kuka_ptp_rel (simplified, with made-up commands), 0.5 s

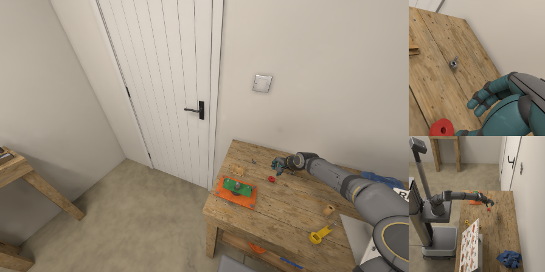R joints 44 38 54 95 -31 28 -2, 582 31 79, -1 1 -100, 94 35 -1, 28, tips 13 19 104, 20 59 105, 6 59 105. Torso joints 476. Base. Camera 20 193 643, 74 31 -60, 39 -92 0

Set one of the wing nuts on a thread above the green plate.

PTP_REL {A1 -4.92, A2 24.57, A3 3.81, A4 -36.62, A5 0.20, A6 19.39, A7 -29.51}
GRIP(30.1)
